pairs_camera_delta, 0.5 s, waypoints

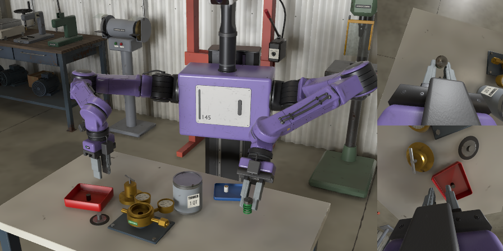R -278 150 1435, 1 92 39, -57 33 -76, 28. L 165 216 1220, -25 94 -24, -91 -15 38, 23. Base. Camera 1607, -2 -92 -39

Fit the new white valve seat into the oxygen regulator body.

R: position x=+211 y=-28 z=+64 rotation rx=+0.3 ry=+0.0 rz=-0.2 | L: position x=+0 y=+0 z=+0 grip=-23 | base forward=+0 left=+0 turn_left=+0.0
